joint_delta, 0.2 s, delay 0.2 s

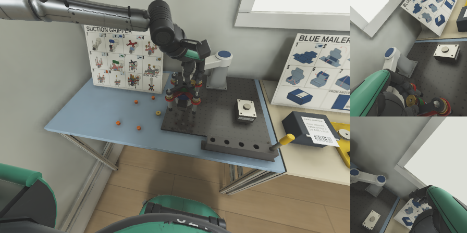R joints 117 45 -53 94 78 -114 42, 478 -213 498, 0 -1 -100, 100 0 0, 96, tips 15 -12 123, 21 106 124, 4 106 125, -13 107 122, -28 104 102. L joints 124 39 -115 109 82 -46 42, 519 36 189, 0 0 -100, -82 57 0, 17, tips 18 -31 124, 25 -63 126, 6 -62 126, -10 -43 56, -22 -42 50. Torso joints 230. Base. Head 11 45. Camera 139 16 481, 59 14 -80, 19 -98 -3

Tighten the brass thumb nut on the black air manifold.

L501501502500504499496506t499504499i500497499m500497499r500500500l501501501 B500500500
